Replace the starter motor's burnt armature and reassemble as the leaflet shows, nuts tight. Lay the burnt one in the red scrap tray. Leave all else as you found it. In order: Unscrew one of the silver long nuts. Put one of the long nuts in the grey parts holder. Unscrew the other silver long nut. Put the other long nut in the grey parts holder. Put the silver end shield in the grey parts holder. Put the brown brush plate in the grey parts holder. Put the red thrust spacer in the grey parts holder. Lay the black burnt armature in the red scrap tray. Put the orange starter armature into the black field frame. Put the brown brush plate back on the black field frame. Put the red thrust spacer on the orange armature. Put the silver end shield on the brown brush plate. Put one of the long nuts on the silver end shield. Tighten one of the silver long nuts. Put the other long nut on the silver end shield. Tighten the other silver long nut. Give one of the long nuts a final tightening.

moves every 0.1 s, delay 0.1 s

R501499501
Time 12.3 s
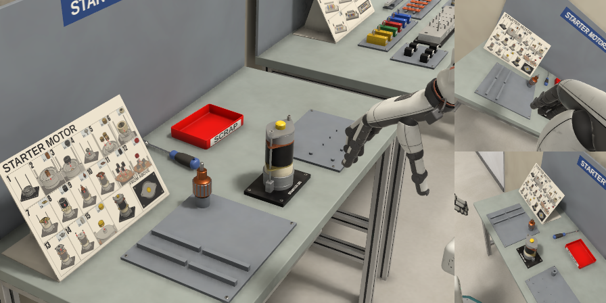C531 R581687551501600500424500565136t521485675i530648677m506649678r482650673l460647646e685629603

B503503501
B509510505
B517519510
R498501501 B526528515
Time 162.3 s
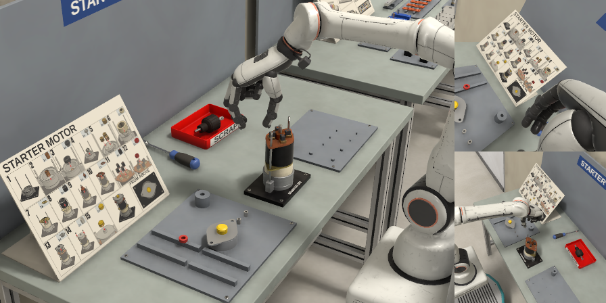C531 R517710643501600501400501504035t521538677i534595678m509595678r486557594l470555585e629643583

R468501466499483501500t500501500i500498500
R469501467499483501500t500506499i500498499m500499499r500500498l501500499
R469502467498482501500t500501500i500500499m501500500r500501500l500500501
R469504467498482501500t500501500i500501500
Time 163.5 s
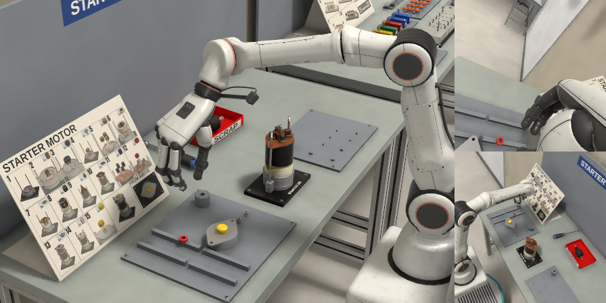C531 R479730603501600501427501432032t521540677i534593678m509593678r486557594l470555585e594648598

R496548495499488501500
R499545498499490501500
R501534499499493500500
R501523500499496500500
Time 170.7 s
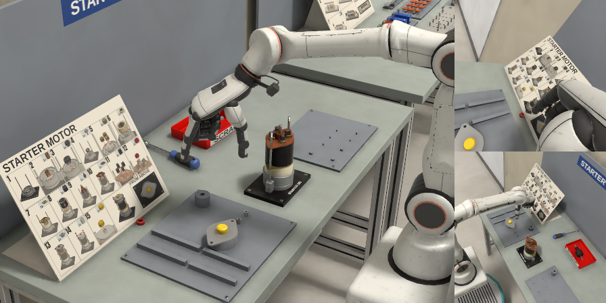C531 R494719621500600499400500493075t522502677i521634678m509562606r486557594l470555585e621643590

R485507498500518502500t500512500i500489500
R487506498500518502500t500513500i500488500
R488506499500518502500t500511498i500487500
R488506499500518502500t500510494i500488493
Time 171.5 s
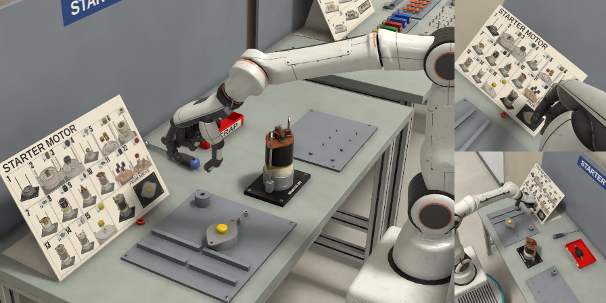C531 R482725620496600498410498544034t522528665i522604664m509562606r486557594l470555585e616643590

R489505498500518501500t502509494i501497499
R490506499500518501500t502511495i501496500
R490506499500518501500t500501500i500498499m500500499r500500499l500500499
R490505499500518501500t500496499r500500499l501500500
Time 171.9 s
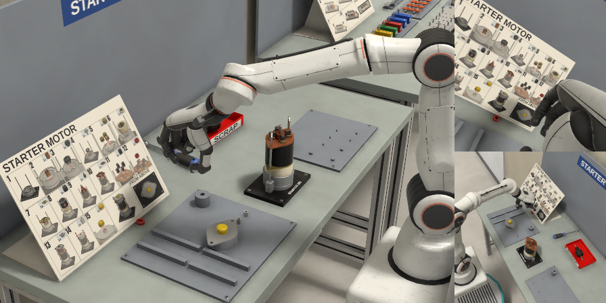C531 R476728619495600498428497569019t524538655i524595657m509562606r486557594l470555585e607644591

R490505499500518501500t500498499i500499500r500500501
R490506499500517500500r500500501
R490506499500518500500t500505499i500498499m500500499r500500499l500500499
R490506499500518501500t500504500i500499500m500500501r500500499l499500500
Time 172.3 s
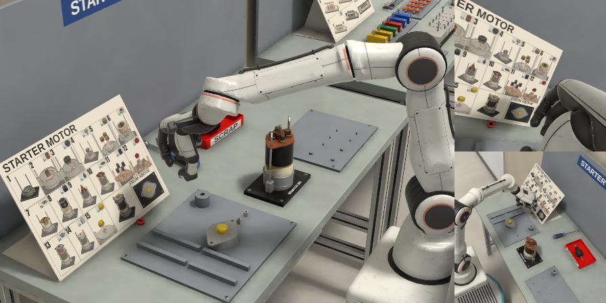C531 R471731619493600499450497586021t524536654i524594657m509561605r486557594l470555585e596646590

R491507499500517501500i500498500m500501500l500500499
R491507499500517500500t500503499i500497499m500500497r500501497l500501498
R491507499500518500500t500501500i500501500m500500501r500500501l501500501
R491508499500518500500i500501500
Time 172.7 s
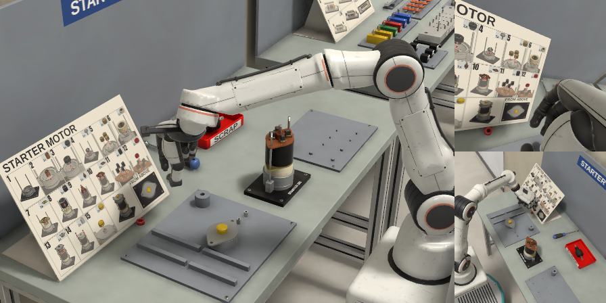C531 R467734618492600501476497597015t524540654i525591656m509562603r486558592l470556583e584651588

R491509500499517500500
R491509500499517501500
R492509500500518501500
R492510500500518500500
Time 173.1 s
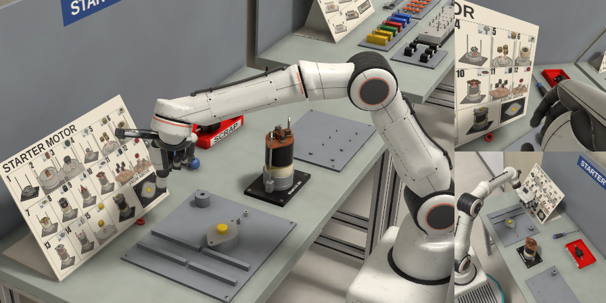C531 R462738618491600502503498600016t524540654i524593656m509561606r486557594l470555585e572658587

R491511500499517500500
R491512500499517501500
R491513500500517501500
R491515500499517501500
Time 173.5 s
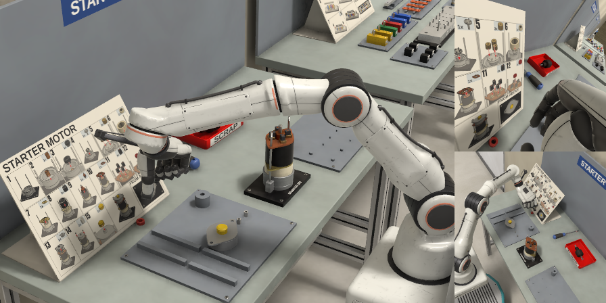C531 R458743618491600504527499596016t524540654i524593656m509561606r486557594l470555585e562665587

R490518501499518501500
R490522501499514500500
R489528501500509500500
R491527502500505500500
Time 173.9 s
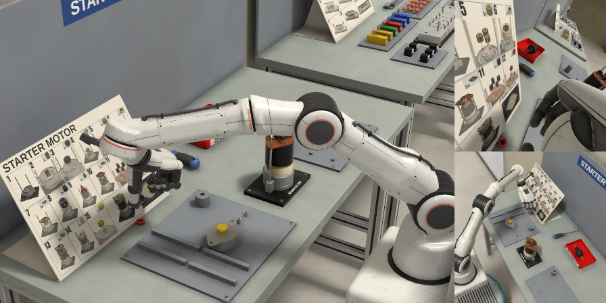C531 R453752618492600505552500585016t524540654i524593656m509561606r486557594l470555585e547683587

R493524502
R496515502
hold
R501499500
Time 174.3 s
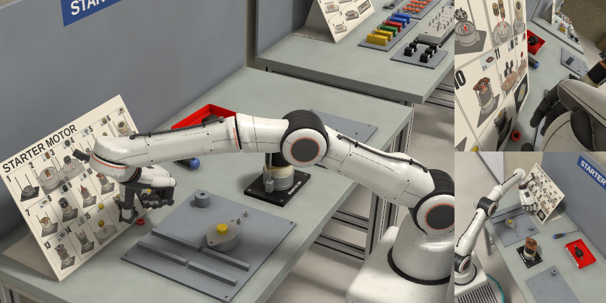C531 R450761618493600506555499584016t524540654i524593656m509561606r486557594l470555585e544689587

hold
hold
R501502503500500501500
R500507506
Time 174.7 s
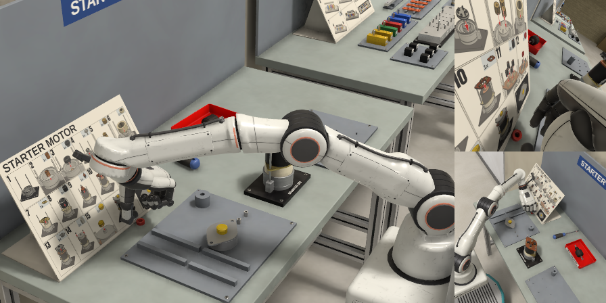C531 R450762618492600506555500584016t524540654i524593656m509561606r486557594l470555585e544688587

R500512508500500501500
R500514508501499502500
R500514507
R500513504
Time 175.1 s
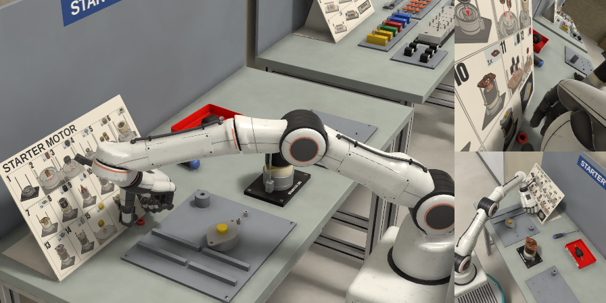C531 R449768622490599506554500584016t524540654i524593656m509561606r486557594l470555585e544689588

R500509502
hold
hold
hold
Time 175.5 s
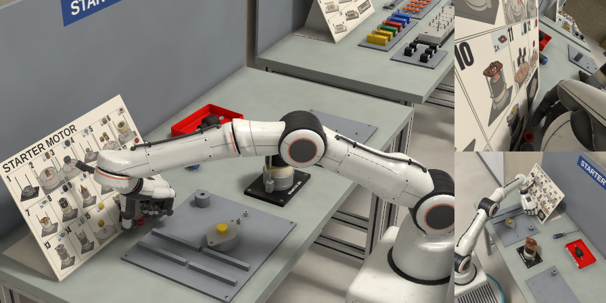C531 R448771623490599507554500584016t524540654i524593656m509561606r486557594l470555585e543690589

hold
R502500500
R502502500
R501503500
R501503501
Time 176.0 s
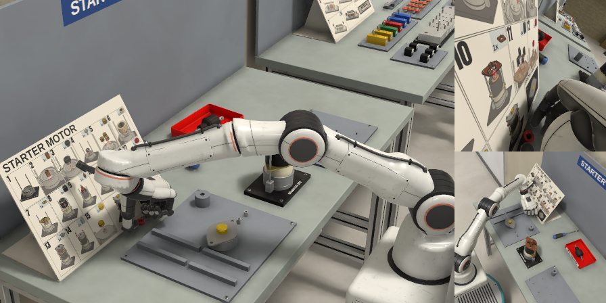C531 R449771622490599506554500584016t524540654i524593656m509561606r486557594l470555585e543689588

R501503501
R502503501
R501499500
hold
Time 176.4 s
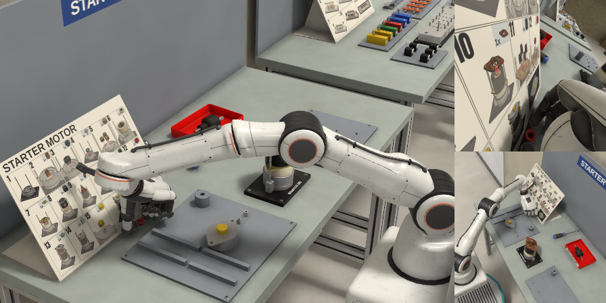C531 R448773623490599507554500584016t524540654i524593656m509561606r486557594l470555585e543690589

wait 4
Rt501502501i500498501
Rt500505500i500496500
Ri500495500
R502500500i501495500
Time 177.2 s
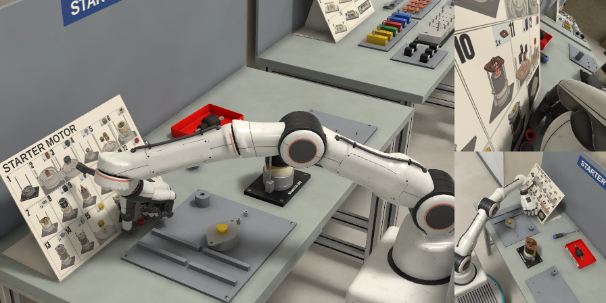C531 R448773622490599507554500584014t524542655i524592657m509561606r486557594l470555585e543690589

Rt500502500i500495500
Ri500495500
Rt500502500i500495500
R501500501t500498500i500499500
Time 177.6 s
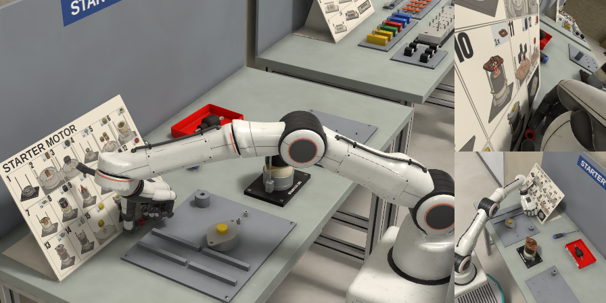C531 R449773622490599507554500584007t524545654i525586657m509561606r486557594l470555585e543690588

Rt500501499i500499499m500500498r500500498l500500498
Rt501502499i501498499m500499495r500500496l501500496
Rt501504499i501497499r500500496
Rm500500495r500500496l501501496
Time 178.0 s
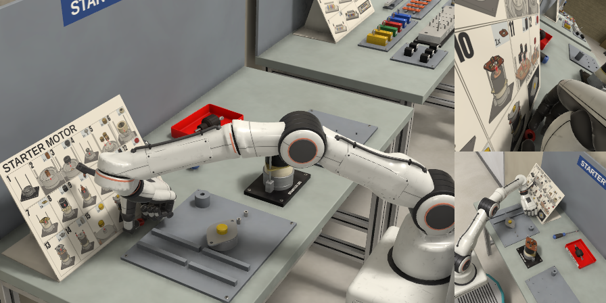C531 R449773623490599507554500584006t524545654i526585656m509561603r486557591l470555582e543690589

Ri500497499m500500495r500500496l501501496
Rr500500496
Rm500500496r500501496l500501497
Rm500500496r500501496l500501497
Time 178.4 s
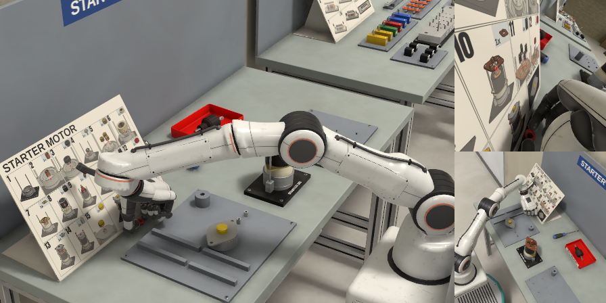C531 R449773623490599507554500584005t524546654i525584656m509561597r486557586l471556578e543690589

hold
Rt500503499m500501497r499501497l500501498
hold
R501499500
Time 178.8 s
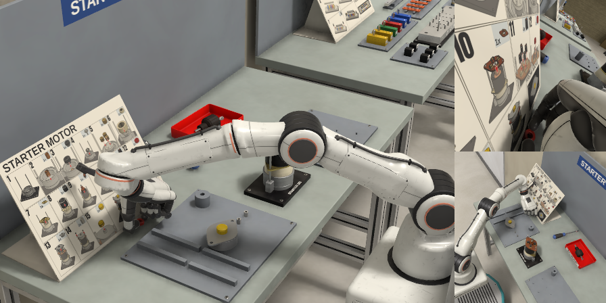C531 R448773623490599506554500584006t524546654i525584656m509562592r486558582l469558574e543690589

R502497500m500502499r500502499
R502494500t500502500i500498500m500501500r500502500
R502491500m500500502r500501501l501500501
R502490500m500499503r500500503l501499502
R502491499t501502499m500500503l501499503
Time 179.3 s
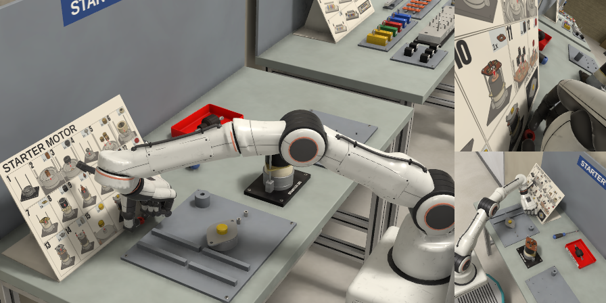C531 R449770622490599507554500584007t524546654i525585657m509563593r486559583l470558575e544689589

R502492499m500500503
R502492500
R502492500
R502492500
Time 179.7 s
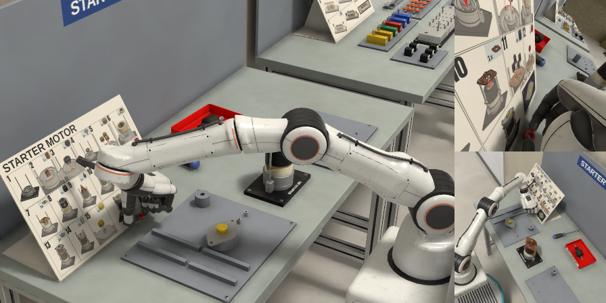C531 R449767622490599506554500584006t525546654i525585657m509562596r486559585l470557577e544688588

R502492500
R501494500
hold
hold
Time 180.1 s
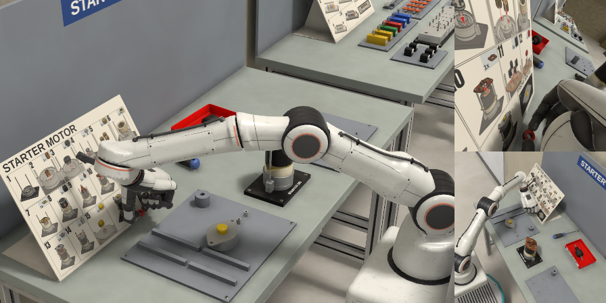C531 R449765622490599506554500584006t525546654i525585657m509562596r486559585l470557577e545687588

hold
R505491498
R510485494
R516487487t500502500r500499501
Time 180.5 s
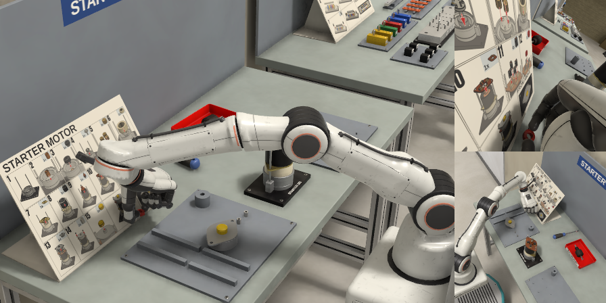C531 R450763621490599507554500584006t525546654i525585657m509562596r486559585l470557577e546684588

R521494482
R523497481
R523498481t500503499i501496498
R524499480500501499500t500504499m500500499r500501499
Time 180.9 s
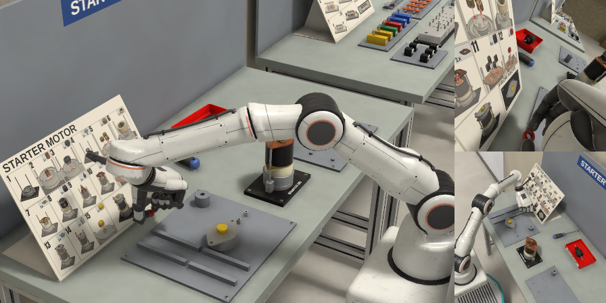C531 R459760613489599507554500584006t525546655i525585657m509562596r486558586l470557578e554674584

R524499480m500500498r500501498l500500499
R523500479m500501497r499501497l500501498
R522502481t500502499i500498500m500501497r499501497l500501497
R516509487t500500501i500500502m500499511r500498510l501498508
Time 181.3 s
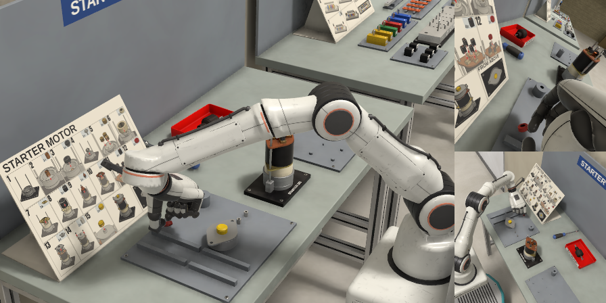C531 R468761604489599507554500584001t525549654i526581655m509563594r486559584l469558576e560667581

R509512494t500503501i500497502
R503507498t500504501i500496501
Rt499505500i500495500l500500502
Rt500505500i501495500
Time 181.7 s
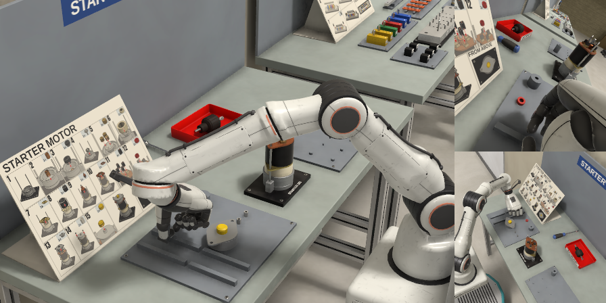C531 R471765602490599507555500584000t525553655i526578657m509561605r486557594l470555584e561667580

Rt500504500
R501498502t500496500i499506499
R502494507500498499500t500489500i498513499
R503492514499495498500t500484501i498517499
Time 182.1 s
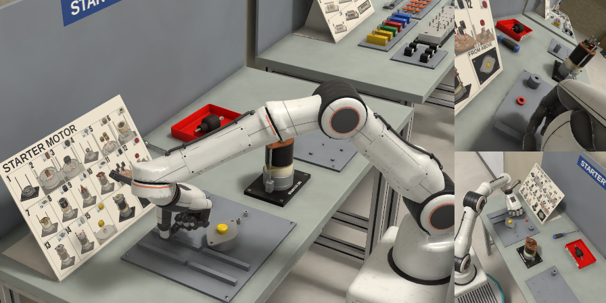C531 R472764602491599507554499584000t524554655i526578657m509561605r486557594l470555585e561667581

R504495520498493498500i498512500
R504499523498493497500t500493500
R504499524498492496500t500498499
R504499524499491496500
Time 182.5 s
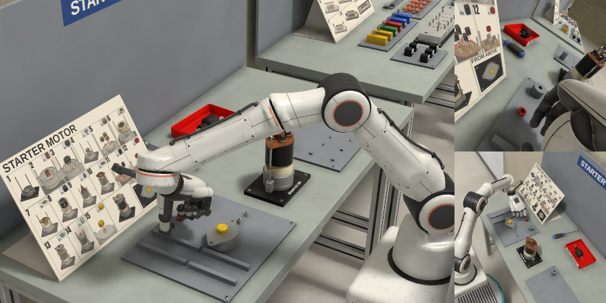C531 R473763611494600503545500589016t524540655i524593656m509561605r486557594l470555585e563664585

R504499523499492497500
R504500523499493498500
R504503522499495498500
R503507519500497499500
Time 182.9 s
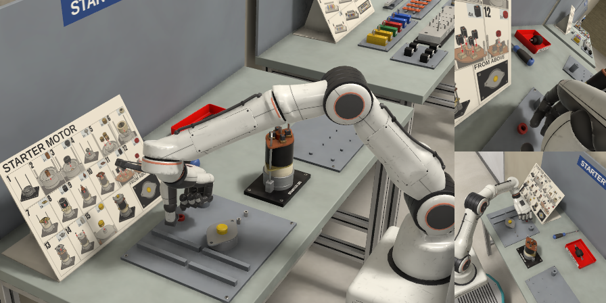C531 R474763621499600500534500594016t524540655i524593656m509561605r486557594l470555585e565663589

R502513511
R502514503500500500500
R502508500500500500500
hold
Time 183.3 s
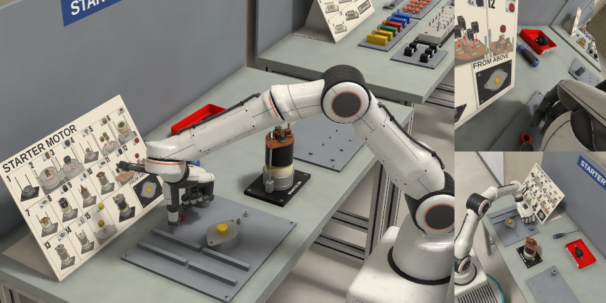C531 R475769625500600500532500595016t524540655i524593656m509561605r486557594l470555585e564664590

hold
hold
hold
R501500500
R501502500
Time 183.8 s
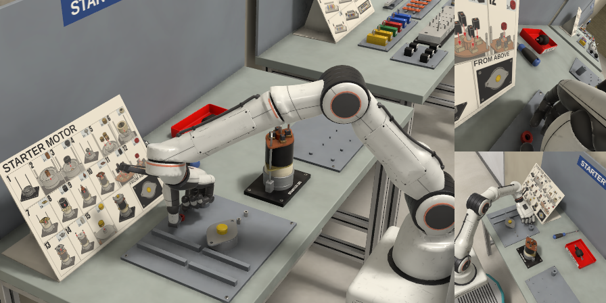C531 R475769625500600500532500595016t524540655i524593656m509561605r486557594l470555585e564664590

R501503500
R501503500
R501503500
R501504500
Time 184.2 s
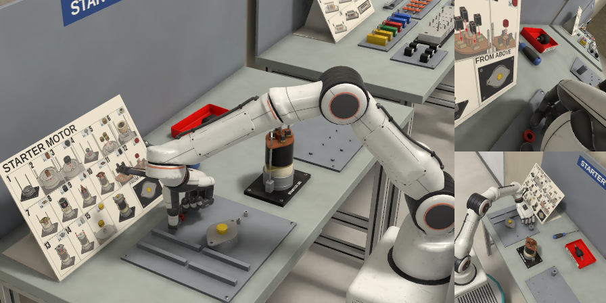C531 R475771625500600500532500595016t524540655i524593656m509561605r486557594l470555585e563664590

R501499500
Ri500501501
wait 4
Rt500503500i500498500
Rt500505500i500495500
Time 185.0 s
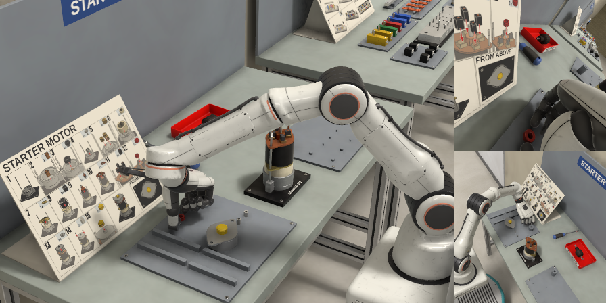C531 R475770625500600500532500595016t524540655i524593656m509561605r486557594l470555585e563664590

hold
Rt500503500i500496500
Ri500496500
Rt500502500i501496500
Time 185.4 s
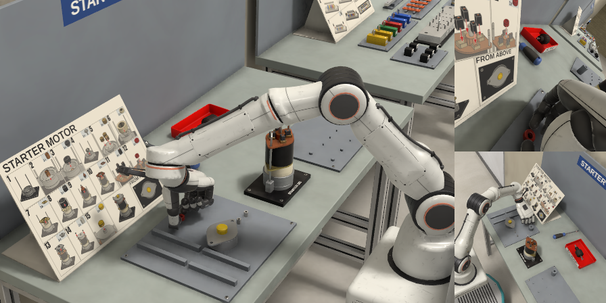C531 R475770625500600500532500595008t524545655i525588656m509561605r486557594l470555585e563665590

Rt500502500i501496500
Rt500503500i501496500
Rt500500499i500499500r500500499
Rt500501499m500500497r500500496l500501497
R502500500t500502499i500498499m500500496l501500496
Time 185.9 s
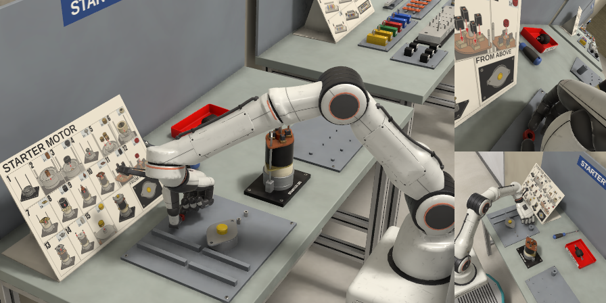C531 R475770625500600500532500595006t524546655i526585657m509561605r486557594l470555584e563664590

Rm500500495r500500496l501501496
Rm500500496r500501496l501501497
R501500501m500500496
Rm500501497r500501497l500500498
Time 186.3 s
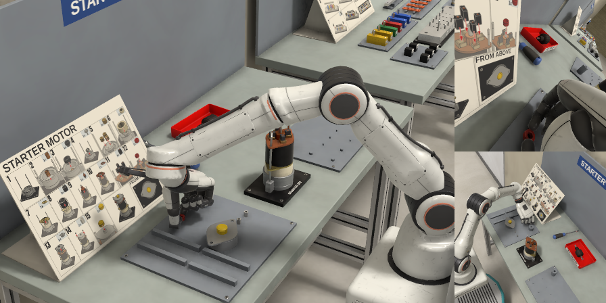C531 R475771624500600500532500595006t524546654i526585656m509562599r486558588l470557579e563664590

Rl500500499
hold
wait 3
R501496500
R501491499
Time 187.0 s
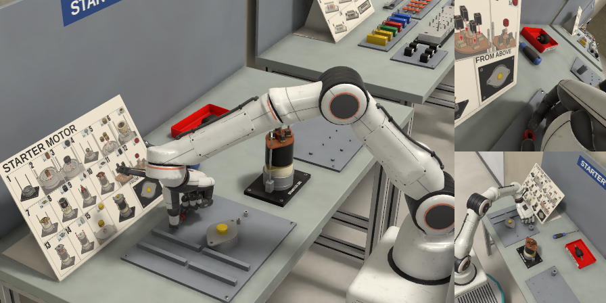C531 R475770625500600500532500595006t524546655i526585656m509562597r486558586l470557578e563664590

R499488495
R495488488
R490491478
R486494469
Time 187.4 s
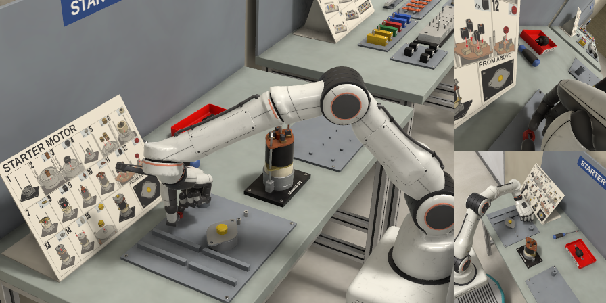C531 R473766621500600500532500595006t524546655i526585656m509562597r486558586l470557578e564664589

R485498466
R486500469
R491502479
R496502490
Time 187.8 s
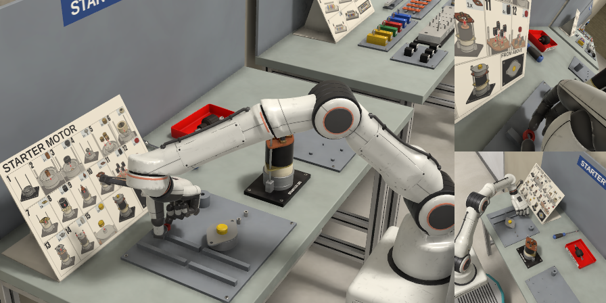C531 R466766606501600501532499595006t524546655i526585656m509562597r486558586l470557578e558670583

R499502497
R500501499
hold
hold
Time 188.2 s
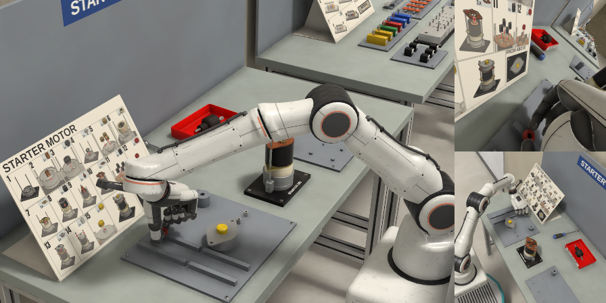C531 R465767605500600500532500595006t524546655i526585656m509562597r486558586l470557578e557671582

R502499501
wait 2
R501499500t500501500i500499500
Rt500499500i500501500
Rt500498500i500502500
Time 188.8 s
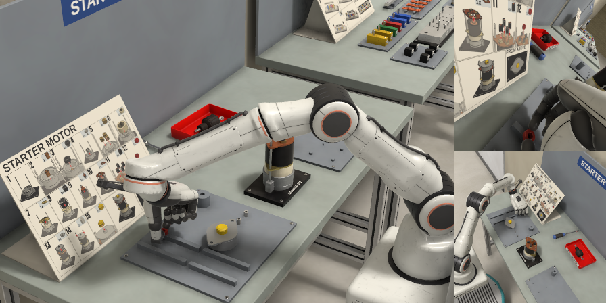C531 R465767605500600500532500595007t524545655i525586656m509562597r486558586l470557578e557671582

Rt500497500i500502500
Rt500497500i500503500
Rt500495500i499506500m500500502r500500502l500499502
Rt500494500i499508500m500499505r500500503l500499503
Rt500496500i499506500m500499506r500498504l501498504
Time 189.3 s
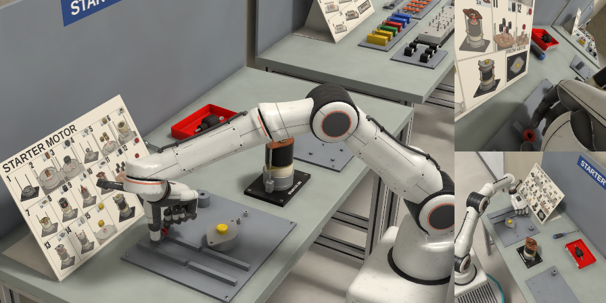C531 R465767605500600500532500595014t524541655i525591656m509562598r486558587l469556579e557671582

Rm499500505r500498504l501499503
Rm499500504r499500503l500500503
Rr499500503l500500502
R501497500r500501502l500500502
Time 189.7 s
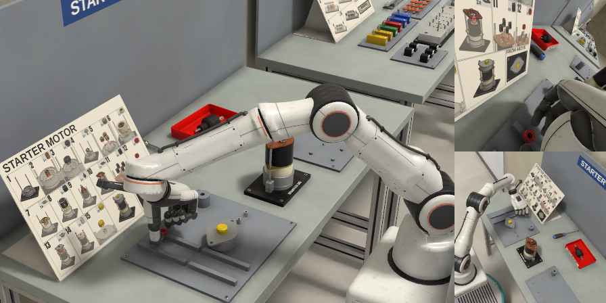C531 R465767605500600500532500595019t524538655i524595656m509562604r486557592l470555583e557671582

R501489500
R501481500
R502475501500504500500
R502473501500509500500
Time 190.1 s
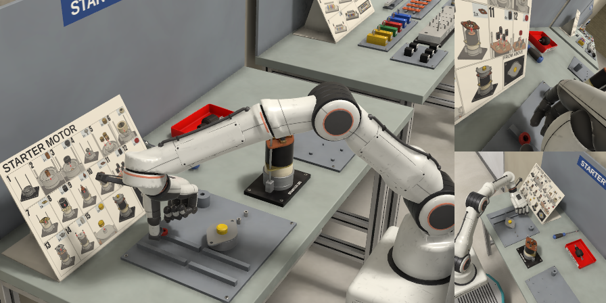C531 R465760605500600500534500594019t524538655i524595657m508561605r486557593l470555585e558670583

R501475499500513500500
R501483496500515500500
R501495494500514500500
R501506493500512499500
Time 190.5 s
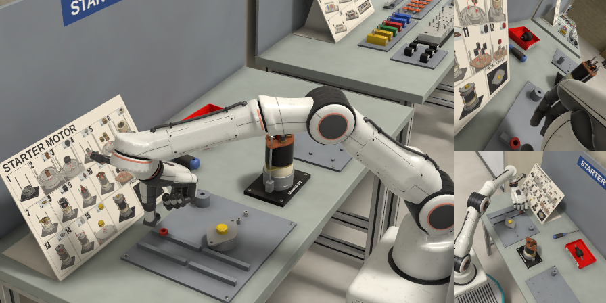C531 R465753603499600500553500585019t524538655i524595657m508561605r486557593l470555585e554674582

R502507495500507499500
hold
R502499501
hold
